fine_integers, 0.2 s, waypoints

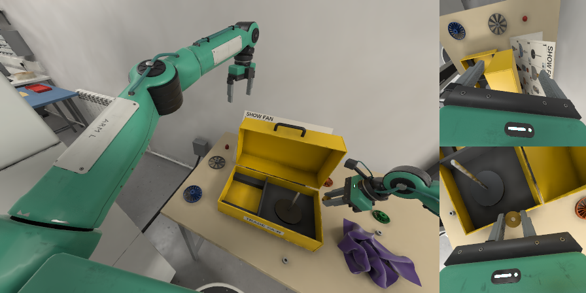R 501 -318 136, 20 42 -88, 91 -43 0, 31. L 771 53 393, 0 0 -100, 82 -58 0, 110. Base. Camera 139 14 630, 75 15 -64, 20 -98 0
50104,-31840,13559,-23813,-15139,-5973,3076,77150,5297,39268,-27888,-14432,-23,11000,0,0,0

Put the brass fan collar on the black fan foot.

48619,-27640,16517,-23789,-15250,-5949,47,77159,5329,39274,-27889,-14436,-25,11000,0,0,-2
